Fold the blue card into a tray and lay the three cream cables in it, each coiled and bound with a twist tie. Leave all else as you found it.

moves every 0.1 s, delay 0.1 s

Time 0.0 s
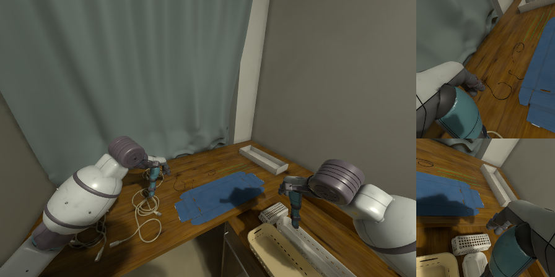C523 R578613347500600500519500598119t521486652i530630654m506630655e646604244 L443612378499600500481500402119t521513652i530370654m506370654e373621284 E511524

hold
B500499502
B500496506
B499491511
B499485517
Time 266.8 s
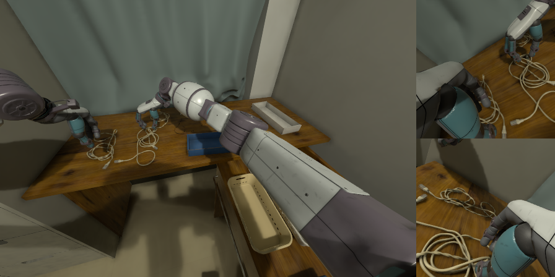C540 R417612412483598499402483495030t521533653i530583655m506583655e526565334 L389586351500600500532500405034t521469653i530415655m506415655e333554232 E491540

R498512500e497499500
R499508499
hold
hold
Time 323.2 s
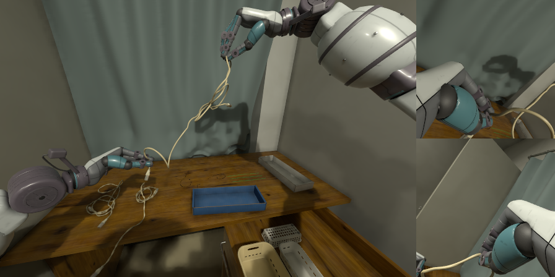C520 R517474379436576511426435513000t520549653i525563655m506561653e626523308 L444561360592528528527508404000t520450653i530437655m506438654e343599233 E494520

R533509507500501502500 L475459498496503495500
R533509507500501502500e516512488 L476456498497503496500
R533510505500501503500e517511487 L478456498498503496500
R533511504500501503500 L480455497499503496500
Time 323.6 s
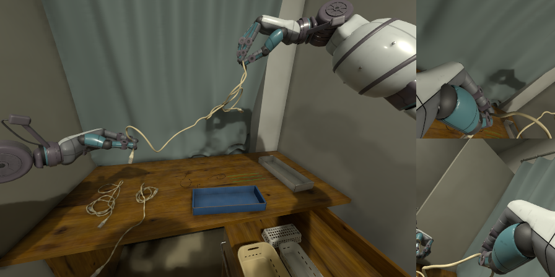C520 R531477381433573513428432513000t520549653i525563655m506561653e632528304 L433543359594524523524501403000t520450653i530437655m506438654e338588233 E494520

R532513505500501502500 L481455497500503496500
R532513505501501502500 L481454498501503496500
R531515505501502503500 L482454498501504497500
R531515504500502503500e516511485 L483454497500504497500
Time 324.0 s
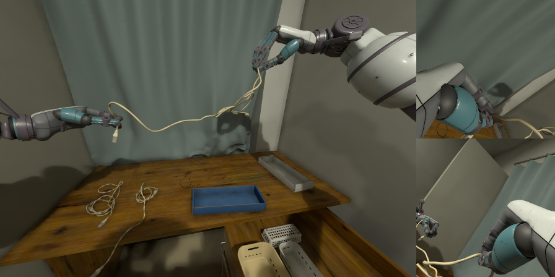C520 R545483383430570515431429514000t520549653i525563655m506561653e638534299 L425523358596518519519500402000t520450653i530437655m506438654e338583236 E494520

R532515503500502502500 L484453497501504496500
R531513502500501502500 L484453497501503496500
R529515503500501502500 L485455498501503497500
R526515504501502502500 L486455498501503497500
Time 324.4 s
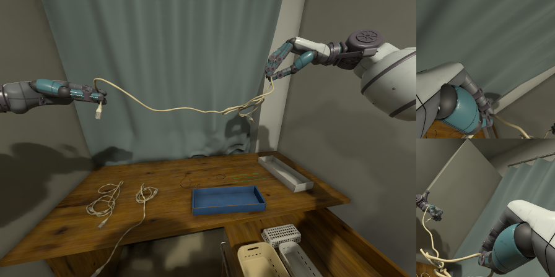C520 R557489385428567517435426515000t520549653i525563655m506561653e645540293 L418504356598513514514500401000t520450653i530437655m506438654e339579245 E494520

R525515503501502502500 L488456498500502497500
R523514502500502502500e511508486 L490456498500502497500
R522514501500502502500e511507485 L492456497501502497500
R519515500500502502500 L494457498501501497500
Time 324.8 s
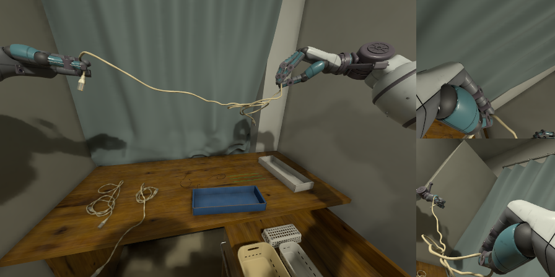C520 R568495386426565520437424517000t520549653i525563655m506561653e649544288 L414485355599510510510500401000t520450653i530437655m506438654e341572253 E494520

R517515500501502502500e508513489 L495457498
R515516500500503501500e506515492 L497459498500500498500
R514515500500503501500 L499459498500500498500
R512515499501502501500 L499459499500500498500
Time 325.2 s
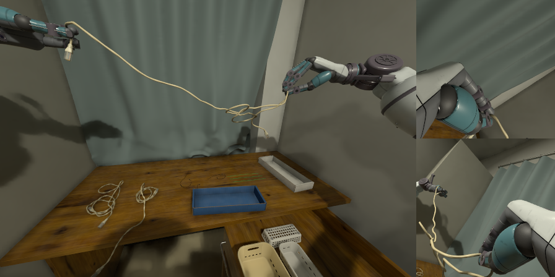C520 R575501386426563523440422519000t520549653i525563655m506561653e653550283 L412467355599507509510500400000t520450653i530437655m506438654e343563262 E494520

R511516499501502501500 L500459498500500498500
R511515499500503501500e507510488 L501459498
R511515499500503502500e506513489 L501459498501500498500
R512515498500503502500e506512489 L500460499
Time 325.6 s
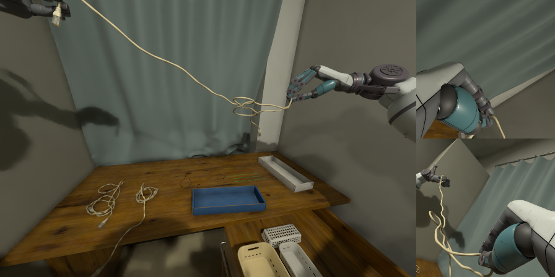C520 R579508386426561527442421520000t520549653i525563655m506561653e656554278 L412450354599505509509500400000t520450653i530437655m506438654e347552270 E494520

R512515499500502501500e505512489 L500459499500499498500
R511515499501502501500e503516491 L500459498
R511516499501503501500e502518493 L500459498500499498500
R511515499500503501500e503516490 L500459498
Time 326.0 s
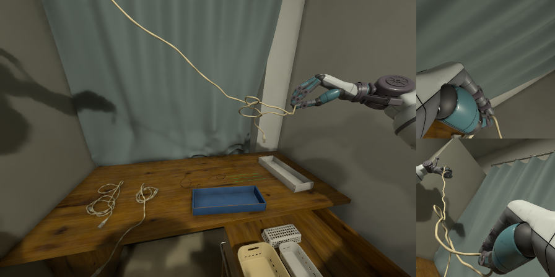C520 R584514385425559530445420522000t520549653i525563655m506561653e658560274 L412433353600503509509500400000t520450653i530437655m506438654e351540276 E494520

R512515499500502501500e502516491 L501459498501500498500
R511515498500502501500e501518492 L501459498
R510515499500502501500e501517492 L500462499
R507509500e500511495 L500476499500499499500
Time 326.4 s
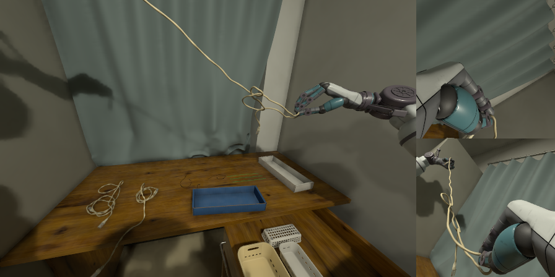C520 R589520385426558533447419524000t520549653i525563655m506562653e659567270 L412415353600501509509500400000t520450653i530437655m506438654e357526281 E494520

R503503500 L500491499
R499500500500500500500
hold
hold
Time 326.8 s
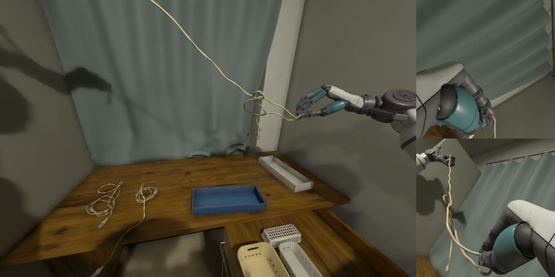C520 R590522385425558534448418524000t520549653i525563655m506561653e659569269 L412411353600500510510500400000t520450653i530437655m506438654e359521282 E494520

hold
hold
hold
hold
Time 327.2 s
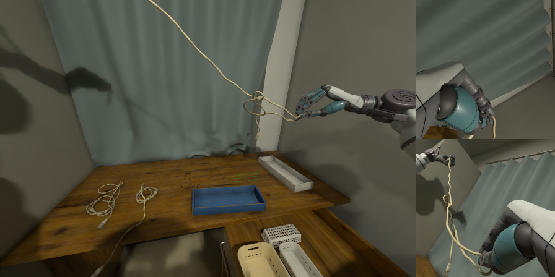C520 R590522385425558534448418524000t520549653i525563655m506562653e659569269 L412411353600500510510500400000t520450653i530437655m506438654e359521282 E494520

hold
hold
hold
hold
